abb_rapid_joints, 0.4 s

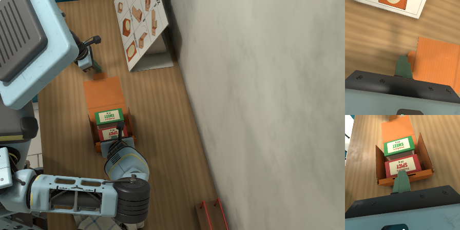R joints 111 25 -133 110 -138 5 35, 389 6 847, 4 71 -70, 100 -6 0, 0. L joints 93 76 -117 121 -150 43 70, 407 373 804, 47 -4 -88, -8 -100 0, 0. Torso joints 466. Base. Camera 246 -793 2281, 22 49 -84, 95 -30 7
T_ROB_R: MoveAbsJ [110.8,25.0,-133.3,110.4,-138.0,5.2,35.1], vmax, fine, tool0;
T_ROB_R: g_MoveTo 0.0;
T_ROB_L: MoveAbsJ [93.2,76.1,-116.5,120.9,-149.7,42.9,69.9], vmax, fine, tool0;
T_ROB_L: g_MoveTo 0.0;
Set_torso [466.2];
Set_base [0.0,0.0,0.0];

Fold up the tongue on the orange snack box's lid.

T_ROB_R: MoveAbsJ [110.5,24.6,-133.6,110.0,-138.0,5.8,35.2], vmax, fine, tool0;
T_ROB_R: g_MoveTo 0.6;
T_ROB_L: MoveAbsJ [92.0,75.0,-115.9,121.2,-151.1,44.0,71.5], vmax, fine, tool0;
Set_base [0.1,0.1,0.0];
